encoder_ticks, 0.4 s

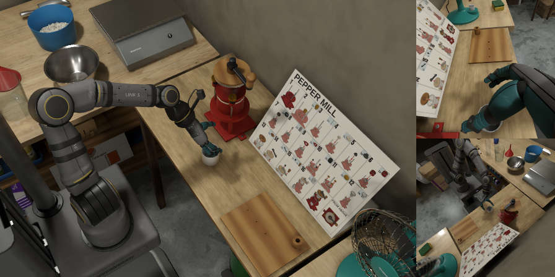R joints 80 -37 95 123 -2 42 153, 458 50 135, 71 1 -70, -33 -88 -35, 74, tips 13 -4 105, 18 83 105, 3 83 105. Torso joints 571. Base. Camera 37 -575 1183, 31 49 -81, 85 -53 0
2958,1633,3126,3442,2022,2522,3790,74,13,-4,105,18,83,105,3,83,105,571,0,0,2048

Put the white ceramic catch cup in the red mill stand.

3071,1422,3295,3307,2075,2688,3828,74,13,-4,105,18,83,105,3,83,105,571,0,0,2048
